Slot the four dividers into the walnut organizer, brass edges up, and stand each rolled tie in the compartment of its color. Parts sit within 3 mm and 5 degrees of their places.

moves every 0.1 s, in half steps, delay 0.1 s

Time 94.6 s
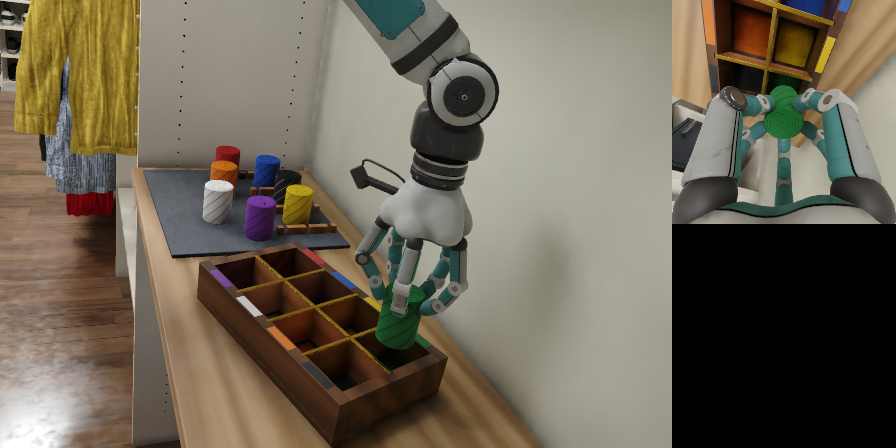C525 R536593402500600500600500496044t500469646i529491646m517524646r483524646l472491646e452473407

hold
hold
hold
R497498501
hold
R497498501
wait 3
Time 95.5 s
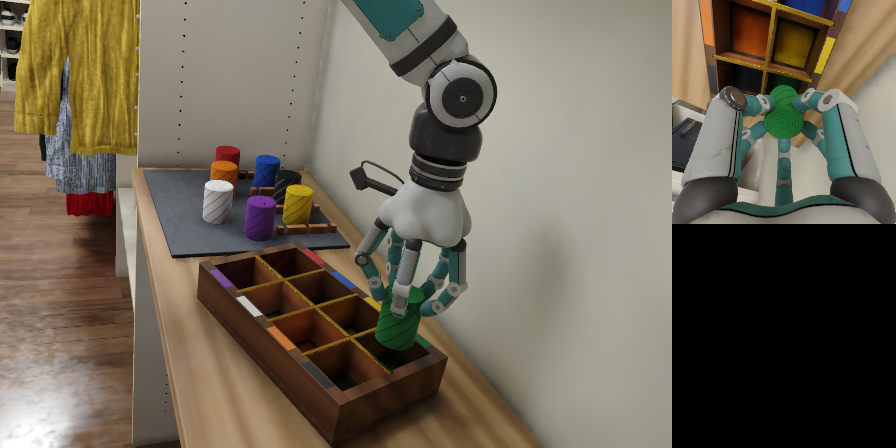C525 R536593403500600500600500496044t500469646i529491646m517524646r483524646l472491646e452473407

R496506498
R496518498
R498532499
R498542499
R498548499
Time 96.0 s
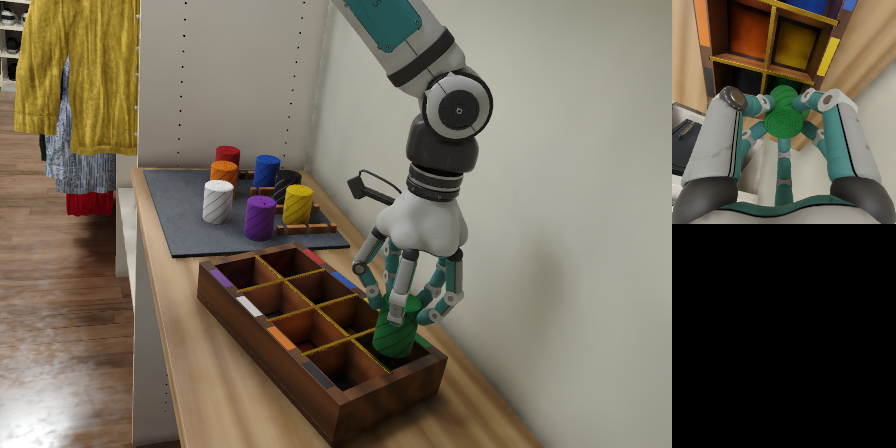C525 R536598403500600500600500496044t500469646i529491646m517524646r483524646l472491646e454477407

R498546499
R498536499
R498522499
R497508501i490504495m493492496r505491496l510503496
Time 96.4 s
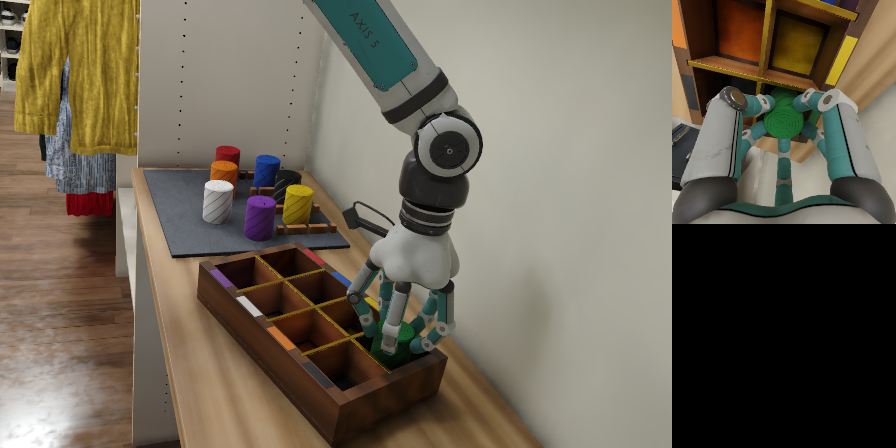C525 R536607403500600500600500496044t500469646i529491646m517524646r483524646l472491646e456481407

R497500501t500506498i492503497m495494497r504493497l507502497
Rt500502499i497501499m498498499r502498499l503501499
Rt500499500i501500500m501500500r500501500l499500500
Ri501499500
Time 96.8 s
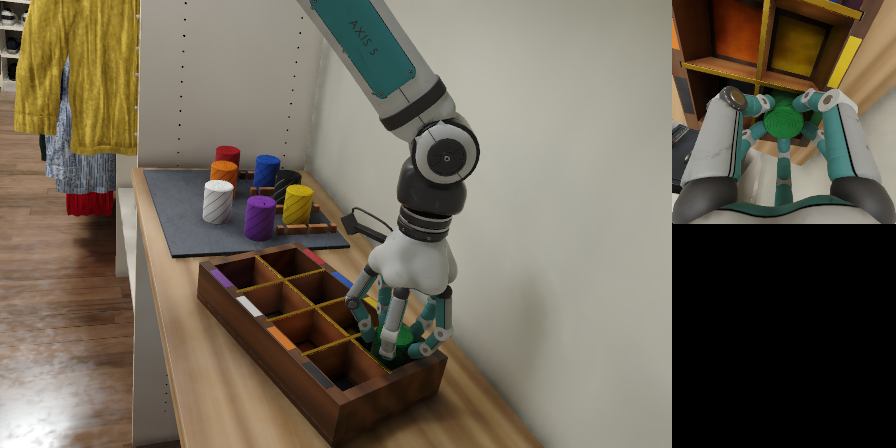C525 R536608403500600500600500496045t500468646i529491646m517525646r483524646l471491646e456482407

Rt500499500i501499500m501500500r500501500l499500500
Rt500499500i501500500m500501500r500501500l499500500
Rt500497500i502499500m502502500r498502500l497499500
Rt500494500i505498500m504506500r495506500l493498500
Rt500495500i505498500l494498500
Rt500498500m503504500r497504500
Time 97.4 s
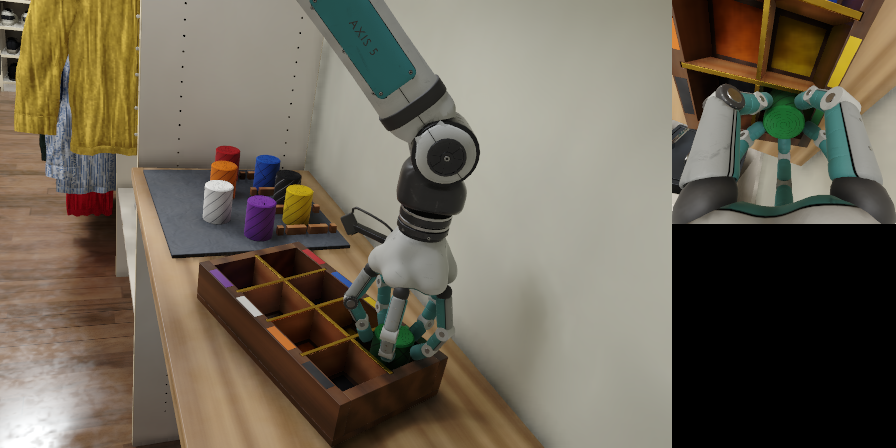C525 R536608403500600500600500496053t500464646i533489646m520528646r480527646l467490646e456482407

Rm501501500
hold
R498498499
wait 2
R498486499
R497472503501500498500t500498500i502499500m501502500r499502500l498499500
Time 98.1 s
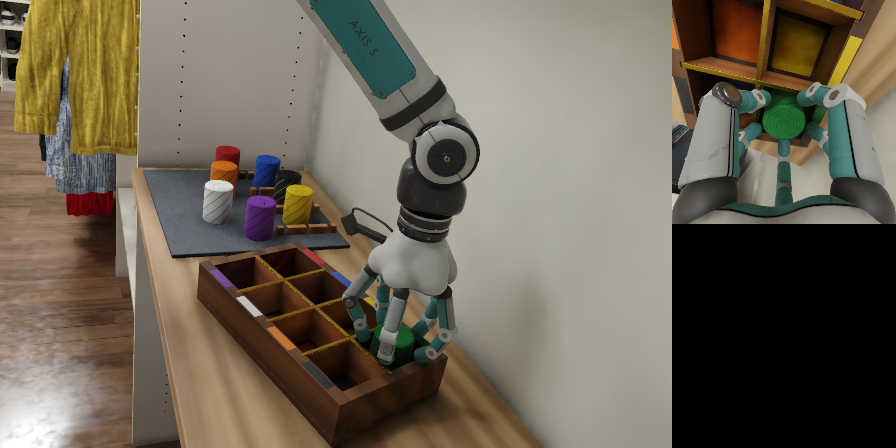C525 R536608403500600500600500496061t500462646i537488646m522531646r477531646l463489646e456481407

R491462516500500496500t500497500i503499500m502503500r498502500l497499500
R485462537500500494500m502502500
R474470567502500486500
R466478594501500477500
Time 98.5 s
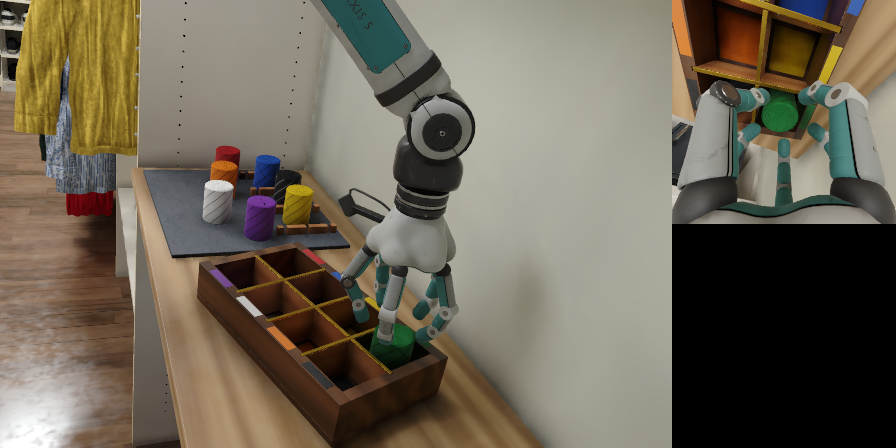C525 R534601408504600500600496496066t500459646i539487646m524533646r476533646l461488647e451472411

R460484609502500473500
R457490616507500473500
R457496616509500473500
R457496616512500477500
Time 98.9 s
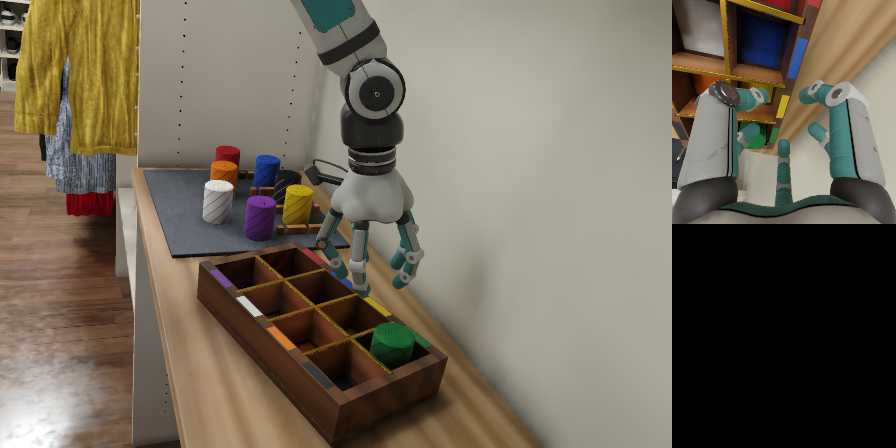C525 R526598433524597503597476496066t500459646i539487646m524533646r475533646l460488647e442461423

R457498616511498483500
R459498615511498489500
R459498615512498496500
R459498615510498502500
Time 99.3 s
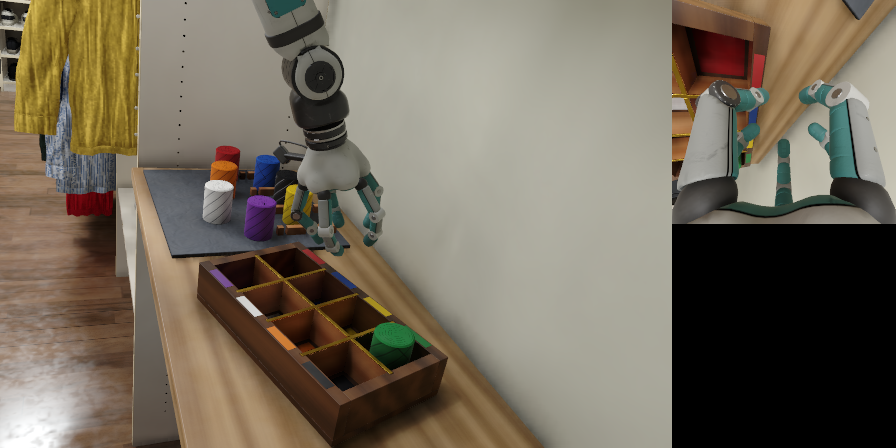C525 R518598459535593511594465494067t500459646i539487646m524533646r475533646l460488647e437458434

R461498616509498504500
R461498616508498506500
R459498615504498510500
R461498616499498517500
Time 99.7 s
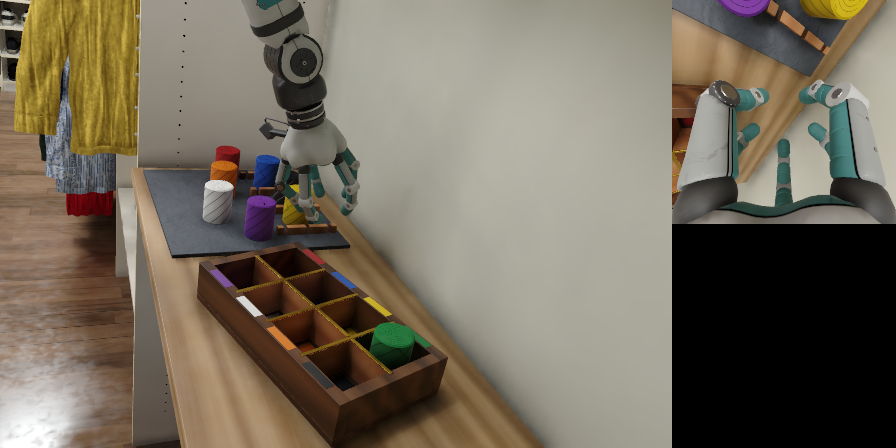C525 R509598485532593516595469493067t500459646i539487646m524533646r475533646l460488647e434460445

R461498616495498522500
R463500617492498525500
R463502617487500525500
R463504610485500526500
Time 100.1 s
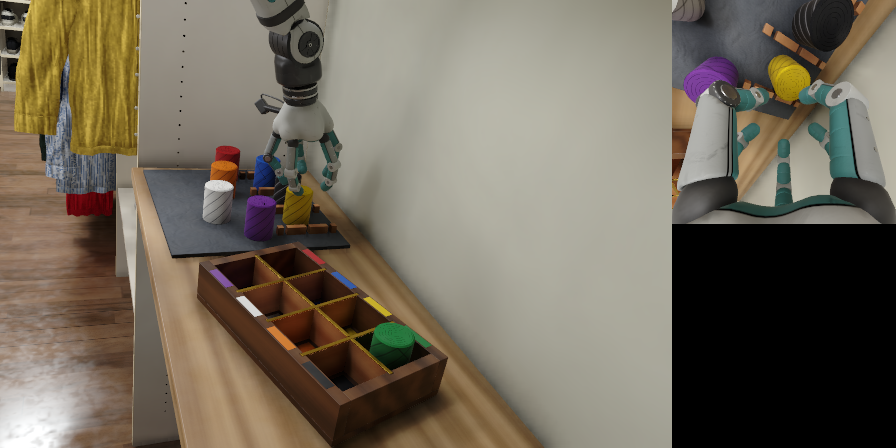C525 R501598511516598511599485495067t500459646i539487646m524533646r475533646l460488647e433469459

R468506593485500520500
R475508572489500515500
R484510545494500510500
R491508522
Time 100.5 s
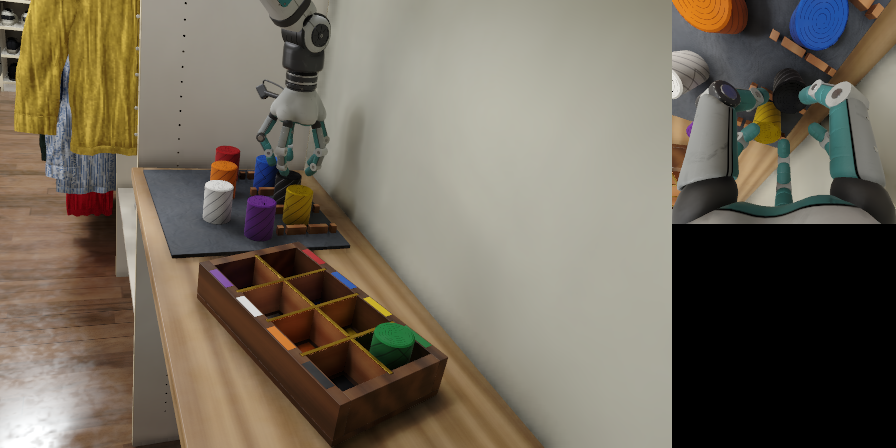C525 R494601530501600501600499496067t500459646i539487646m524533646r475533646l460488647e433482469

R495504507499498502500
hold
R499498497
hold
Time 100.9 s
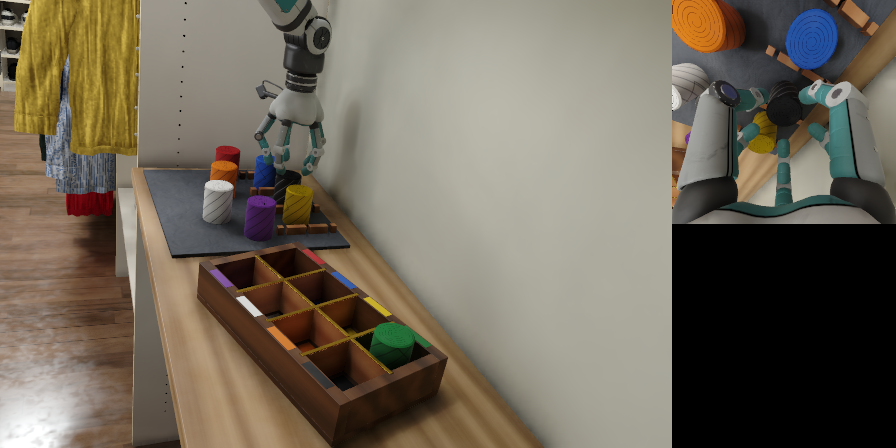C525 R494602532500600500600500497067t500459646i539487646m524533646r475533646l460488647e433484470

hold
hold
R500496496
hold
R500498496
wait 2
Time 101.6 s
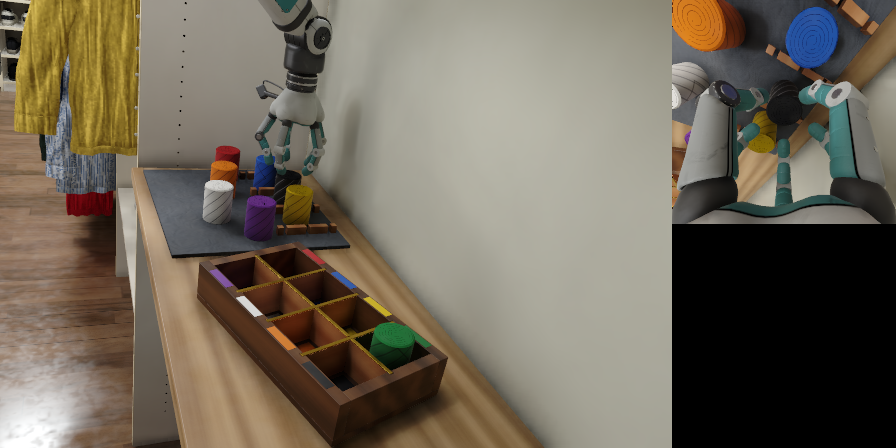C525 R494602531500600500600500497067t500459646i539487646m524533646r475533646l460488647e433484470

hold
R499502497
R499510497
R501522498
R501528498501502498500t500501500i499500500m499499500r501499500l502500500
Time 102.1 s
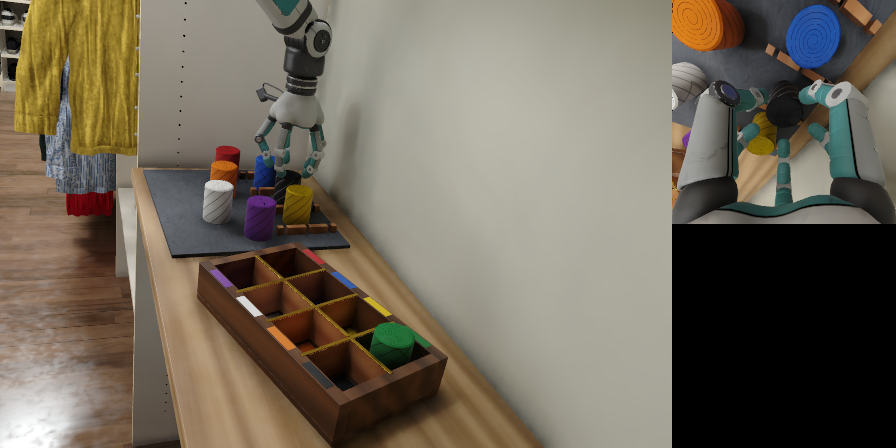C525 R494605531500600500600500497067t500459646i539487646m524533646r475533646l460488647e434486471

R499524497t500504500i496501500m497496500r503496500l505501500
R499514497
R499506497t500504500i496502500m497496500r503496500l505501500
Rt500501500i500501500m499500500r501500500l501500500
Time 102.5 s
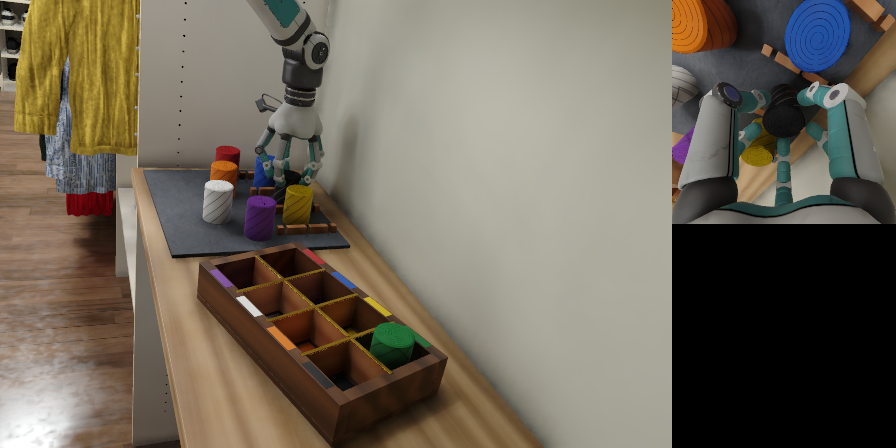C525 R494609531501600500600499496058t500463646i536488646m522530646r478530646l465488647e434488471

Rt500504499i495502499m497496498r503496498l505502498
Rt500501500i499500500m499499500r501499500l501501500
Rt500504500i496501500m498497500r502497500l504501500
Rt500503501i497501501l503501501
Rt500504501m498497501r502497501
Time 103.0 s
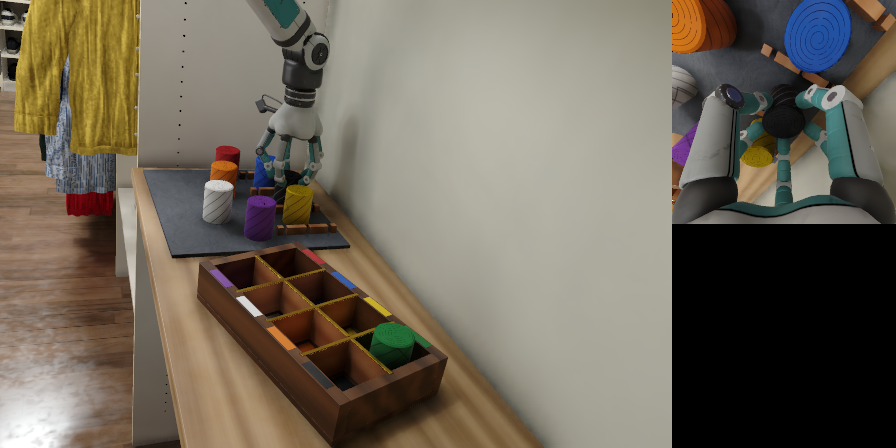C525 R494609531501600500600499496053t500465646i534489646m520528646r480528646l468490646e434488471

Rt500499500i496501500m498497500r502497500l504501500
Ri500500499m501501500r503496500l499500500
Rt500505498i495501498m498497498r502497498l505501498
Rt500509497i491503496m495493496r505493496l509503496
Rt500511497i487505495m492489495r507490495l513504495
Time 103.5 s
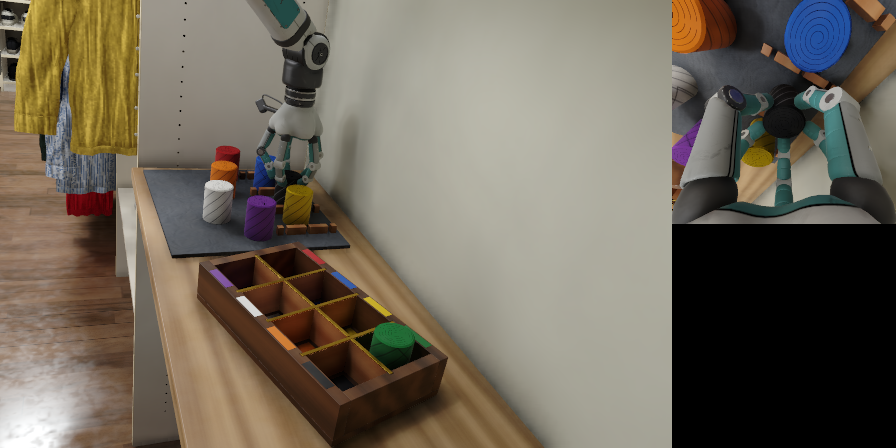C525 R494609531501600500600499496047t500468646i531490646m519526646r482525646l470490646e434488471

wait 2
Ri488504495
Ri487504495l512504495
R497494497
R497484497
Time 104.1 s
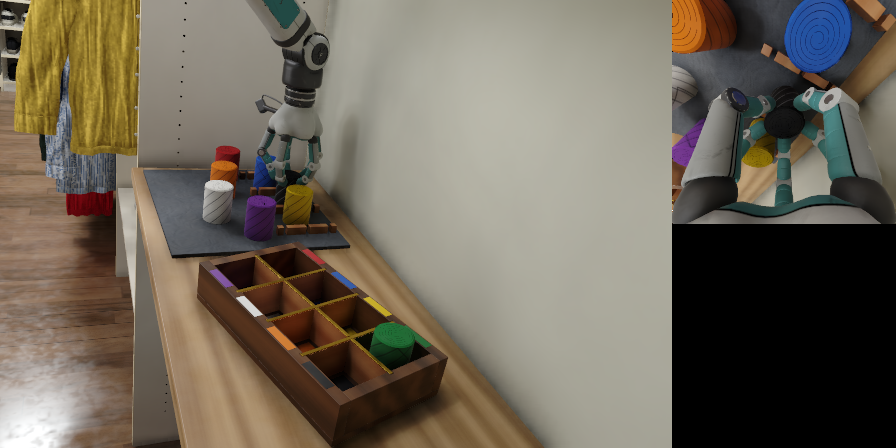C525 R494609531501600500600499496044t500470646i530491646m518524645r483524646l471491646e434488471

R499470497
R499444497
R499422493
R502416479500502500500
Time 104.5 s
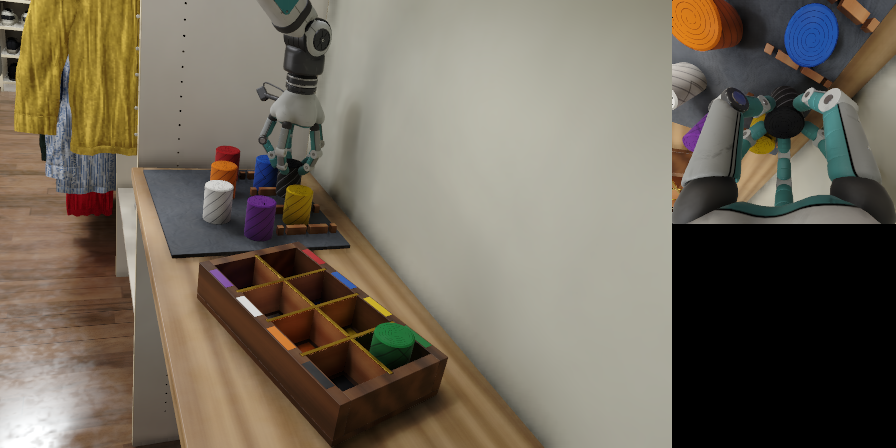C525 R494598531501600500600499496044t500470646i529491646m518524645r483524646l472491646e432481469

R507422457499504502500
R513438427499506502500
R517456401500508500500
R521476385500508500500
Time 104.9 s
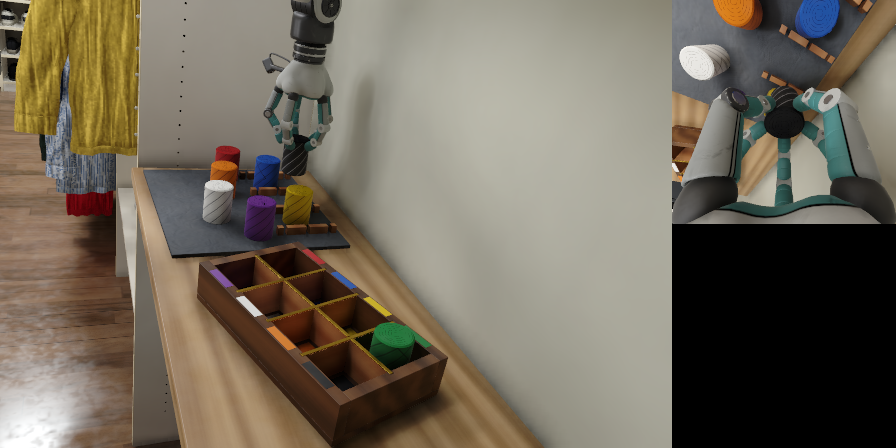C525 R497585517500600500600500491044t500470646i529491646m518524645r483524646l472491646e431468460

R522490379500508500500
R522498379500510500500
R522498379498510499500
R522496379498510499500
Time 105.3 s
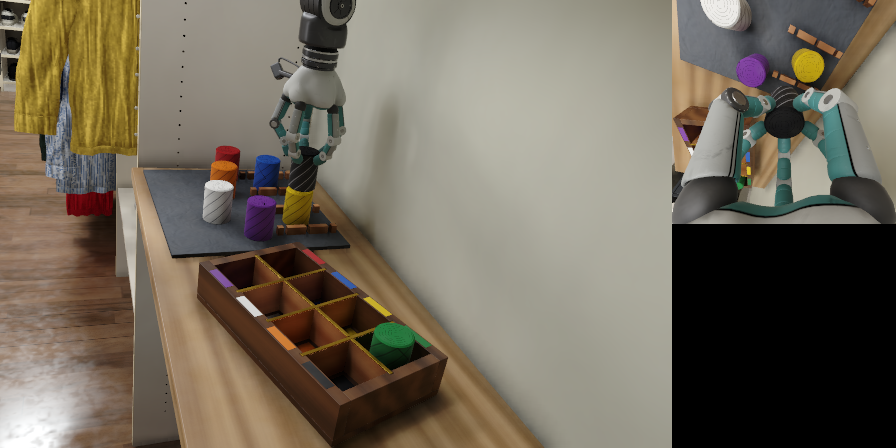C525 R502584491501600501599500484044t500470646i529491646m518524645r483524646l472491646e432460447

R522496379500512500500
R521498377499512502500
R522498377497512501500
R522498379498512499500t500508497i489504496m493492497l510504496
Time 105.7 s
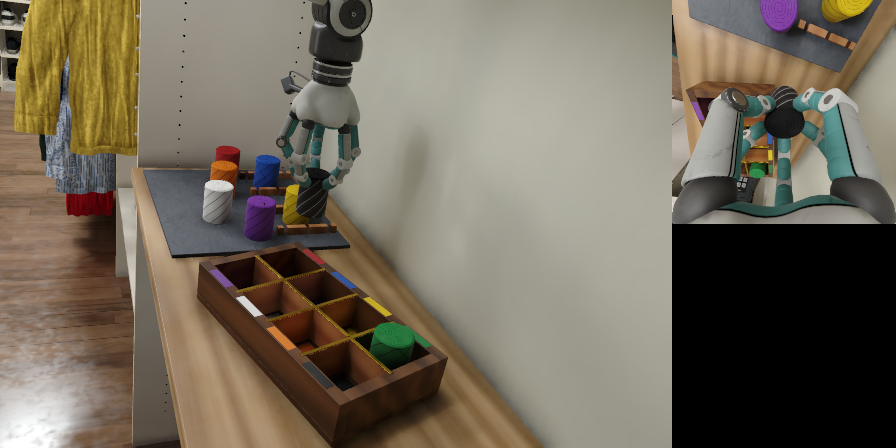C525 R507584464500600500597500476043t500470646i529491646m518524645r483524646l472491646e434456435

R522498379500510500500
R522498379500510500500
R522498377498512499500
R522498379498512499500
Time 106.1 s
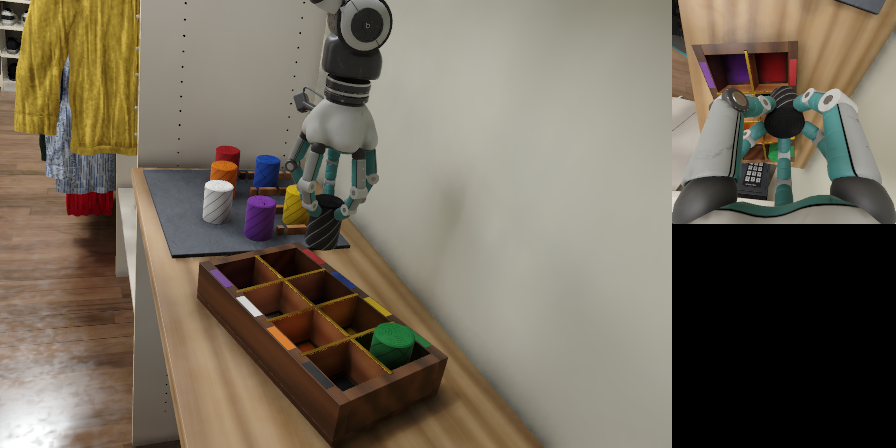C525 R511584442500600501595500469043t500471646i529491646m517525646r483524646l472491646e436454426

R522498379500510500500
R522498379500510500500
R522500379498510499500
R521506381498508499500
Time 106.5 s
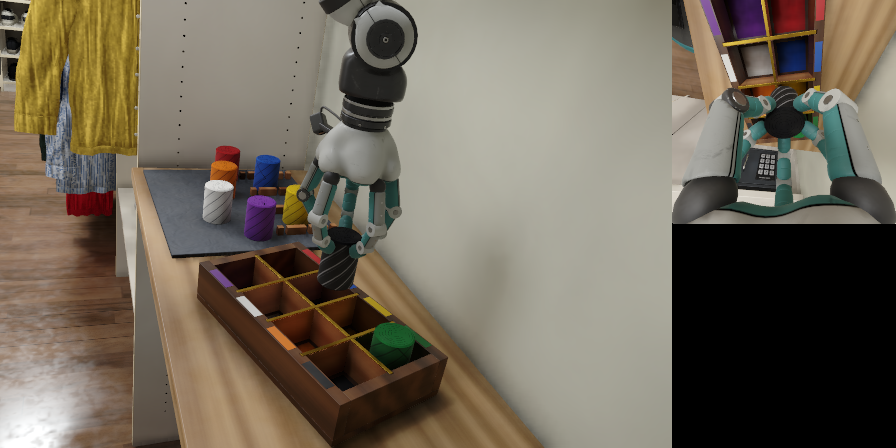C525 R516584415500600501592500461043t500471646i529491646m517525646r483524646l472491646e438455415

R520512387498506499500
R515524411500506500500
R509534437
R503532467498502499500
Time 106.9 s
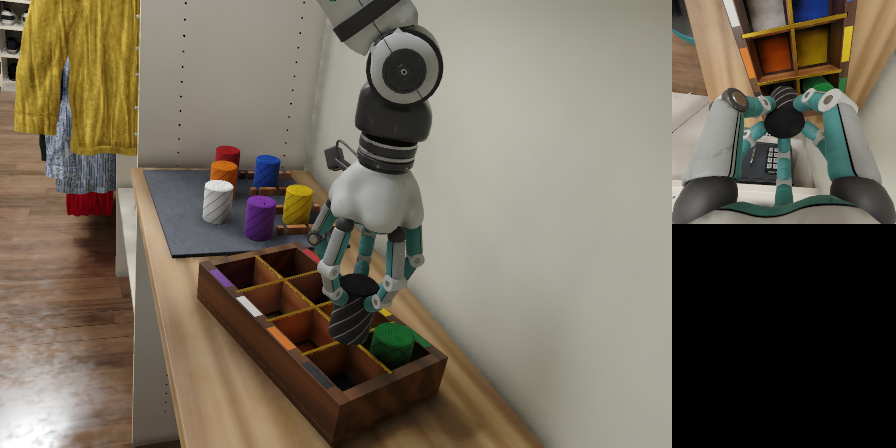C525 R521589392500600501590501457043t500471646i529491646m517525646r483524646l472491646e443461402

R501522487498502499500
hold
hold
R497498501
